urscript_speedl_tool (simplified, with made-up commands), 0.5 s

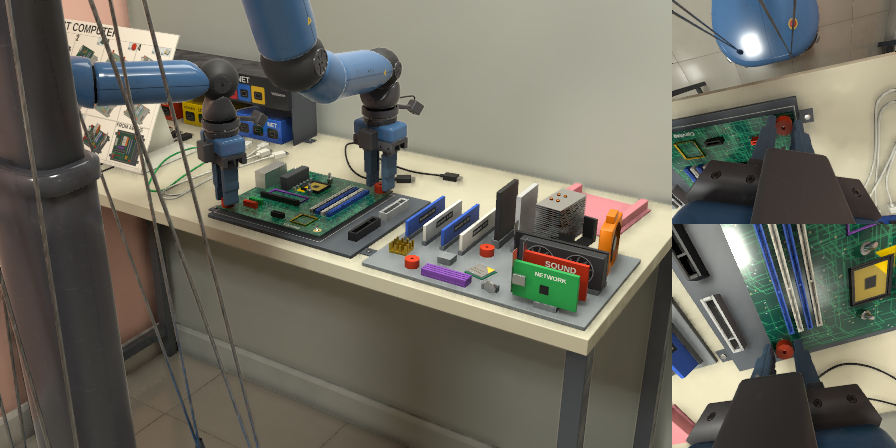R 70 628 1567, 0 100 1, -74 0 67, 29. L -223 629 1517, 0 100 0, -54 0 84, 24. Base. Camera 1489, -1 42 91, 100 3 0

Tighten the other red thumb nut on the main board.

right: speedl(in_tool([-0.001, 0.000, 0.000, 0.00, 0.02, 0.00]), a=5)
right: rq_move(212)
left: speedl(in_tool([0.000, 0.000, 0.000, 0.00, 0.00, 0.00]), a=5)
left: rq_move(150)
set_base([0.000, 0.000, 0.000])
